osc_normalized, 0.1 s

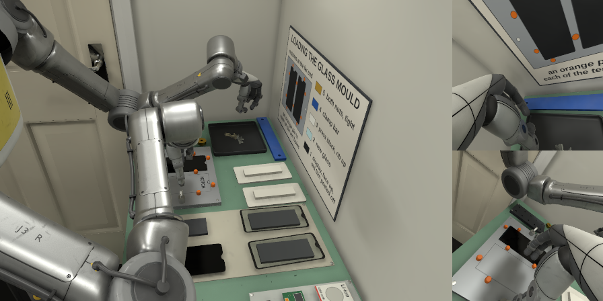R 454 79 72, 0 -1 -100, 0 100 -1, 71, tips 12 8 134, 26 94 135, 7 95 135, -11 43 71. L 685 338 86, 0 -1 -100, -82 -57 0, 5, tips 17 -35 122, 19 -66 124, 7 -46 80, -11 -43 71. Base. Camera 457 -594 611, 14 80 -58, 99 -15 2

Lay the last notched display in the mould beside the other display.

[0.001, -0.150, -0.012, 0.000, 0.000, 0.000, -0.37, 0.000, 0.000, 0.000, 0.000, 0.000, 0.000, 0.000, 0.000, 0.000, 0.000, 0.000, 0.000, 0.000, 0.000, 0.000, 0.000, 0.000, 0.000, 0.91, 0.000, 0.000, 0.000, 0.000, 0.000, 0.000, 0.000, 0.000, 0.000, 0.000, 0.000, 0.000, 0.000, 0.000, 0.000]
